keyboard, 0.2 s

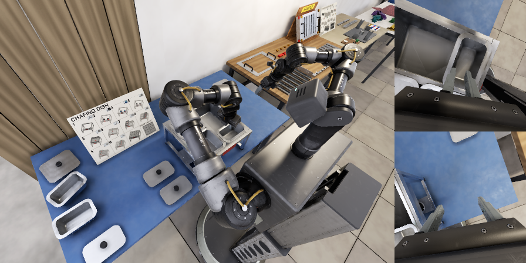R 442 686 885, -16 95 27, 86 0 50, 80. L 221 739 639, 21 95 23, 75 0 -67, 22. Base. Camera 987, 5 78 62, 100 -7 0

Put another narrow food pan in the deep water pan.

L> a53 f1 s17 q12
